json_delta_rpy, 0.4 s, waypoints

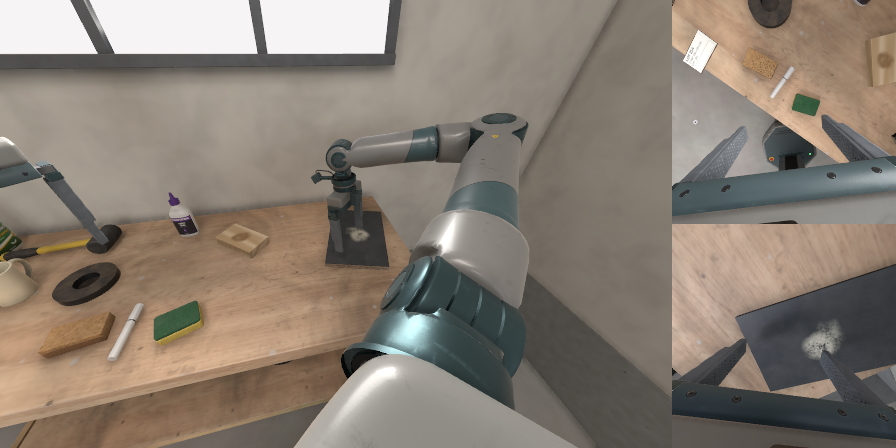R 360 -565 71, -14 0 -99, 4 -100 -1, 128. L 603 -33 290, 0 0 -100, 0 -100 0, 128. Camera 101 -76 543, 42 -67 -61, -84 -54 0

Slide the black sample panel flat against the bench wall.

{"right": {"position": {"x": 106.5, "y": -50.1, "z": -13.5}, "rotation": {"roll": 0.1, "pitch": -5.7, "yaw": 18.3}}, "left": {"position": {"x": 0.1, "y": 0.0, "z": -0.1}, "rotation": {"roll": -0.1, "pitch": 0.0, "yaw": 0.0}}}
